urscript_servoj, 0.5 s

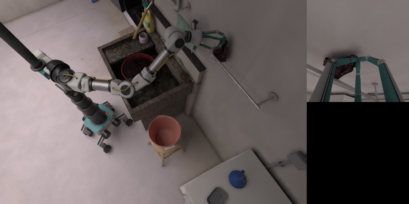R joints 94 70 -51 58 -144 59 -96, 678 -839 1447, 67 -68 -31, -50 -72 48, 1, tips 0 -6 199, 5 4 199, -6 4 198. Torso joints 450. Base. Camera -89 -1029 2230, 29 32 -90, 60 -79 -9
servoj([1.6460, 1.2187, -0.8879, 1.0096, -2.5091, 1.0312, -1.6816])
rq_move(254)
set_thumb([0.000, -0.006, 0.199])
set_index([0.005, 0.004, 0.199])
set_middle([-0.006, 0.004, 0.198])
set_torso([0.450])
set_base([0.000, 0.000, 0.0000])

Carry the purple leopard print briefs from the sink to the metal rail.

servoj([1.6099, 1.2407, -0.8919, 1.0314, -2.4828, 1.0186, -1.6627])
rq_move(148)
set_thumb([0.000, 0.034, 0.178])
set_index([-0.044, -0.025, 0.165])
set_middle([0.040, -0.023, 0.167])
